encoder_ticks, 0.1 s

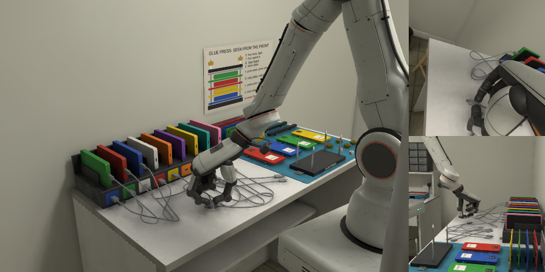R joints -3 16 134 -92 -39 60, 478 155 24, 2 3 -100, 45 89 4, 0, tips 25 52 154, 26 80 156, 9 64 89, -15 61 79, -31 59 72. Torso joints 518. Base. Camera -317 684 572, 79 -51 -34, -55 -84 -2
2017,2230,3576,1006,1599,2734,0,25,52,154,26,80,156,9,64,89,-15,61,79,-31,59,72,518,0,0,2048

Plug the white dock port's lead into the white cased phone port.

1974,2178,3627,1135,1728,2671,0,26,58,152,27,75,153,9,63,90,-15,62,79,-30,59,72,518,0,0,2048
